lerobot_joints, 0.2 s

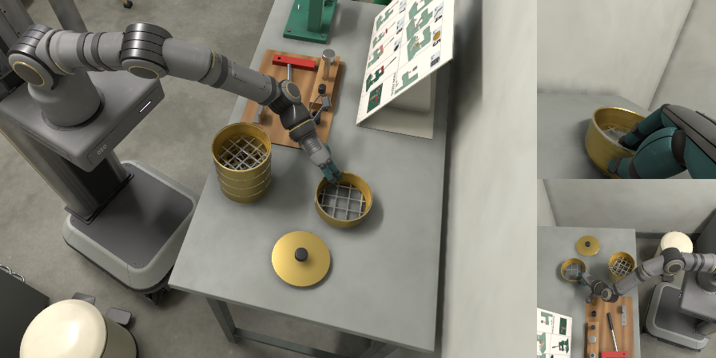R joints -16 69 23 65 71 -57 -29, 679 200 31, 57 8 -82, 60 -72 34, 1, tips 13 31 105, 18 45 106, 4 44 105. Torso joints 525. Base. Camera 836 -308 882, -29 42 -86, 84 54 -2
{"j1.pos": -16.1, "j2.pos": 68.5, "j3.pos": 23.1, "j4.pos": 65.3, "j5.pos": 71.3, "j6.pos": -56.8, "j7.pos": -28.5, "grip.pos": 1, "thumb_x.pos": 13.1, "thumb_y.pos": 31.3, "thumb_z.pos": 104.8, "index_x.pos": 17.7, "index_y.pos": 44.9, "index_z.pos": 105.6, "middle_x.pos": 3.5, "middle_y.pos": 44.3, "middle_z.pos": 105.0, "t1.pos": 524.7, "forward.pos": 0.0, "left.pos": 0.0, "turn_left.pos": 0.0}

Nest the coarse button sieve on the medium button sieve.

{"j1.pos": -15.6, "j2.pos": 66.4, "j3.pos": 23.6, "j4.pos": 66.6, "j5.pos": 72.1, "j6.pos": -57.0, "j7.pos": -29.6, "grip.pos": 0, "thumb_x.pos": 14.1, "thumb_y.pos": 43.3, "thumb_z.pos": 99.7, "index_x.pos": 16.7, "index_y.pos": 37.9, "index_z.pos": 101.6, "middle_x.pos": 3.5, "middle_y.pos": 41.3, "middle_z.pos": 103.0, "t1.pos": 524.8, "forward.pos": 0.0, "left.pos": 0.1, "turn_left.pos": 0.0}
